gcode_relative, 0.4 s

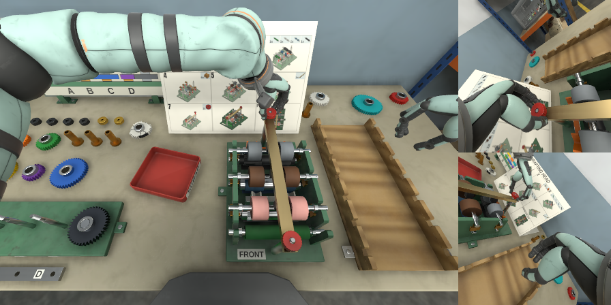R 413 -343 192, 0 0 -100, 91 42 0, 21, tips 13 22 104, 18 56 105, 3 56 105. L 523 -99 153, -1 -1 -100, -58 82 0, 23, tips 13 -21 104, 18 -57 105, 3 -56 105. Base. Head 0 42. Camera 196 -1 462, 56 0 -83, 0 -100 0

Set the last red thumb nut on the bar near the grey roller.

T1 G91 G1 X0.0 Y0.0 Z0.0 A0.0 B0.0 C0.0 S21.6
T2 G91 G1 X0.0 Y0.0 Z0.0 A0.0 B0.0 C0.0 S38.0
T2 M100 (thumb) -0.2 11.4 0.2
T2 M100 (index) 0.2 -10.2 0.3
T2 M100 (middle) 0.0 -9.5 0.3
